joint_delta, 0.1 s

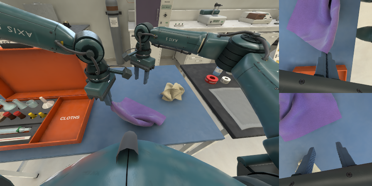R joints 97 18 -91 77 -78 92 105, 505 -49 148, -7 6 -100, 72 69 -1, 49. L joints 133 26 -124 119 -60 64 148, 359 94 158, 0 1 -100, -96 27 0, 2. Torso joints 377. Base. Head -5 46. Camera 109 -7 456, 69 -6 -72, -9 -100 0

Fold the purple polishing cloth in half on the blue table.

R472459496455490481449500 L501512490521487490508499 B500500500
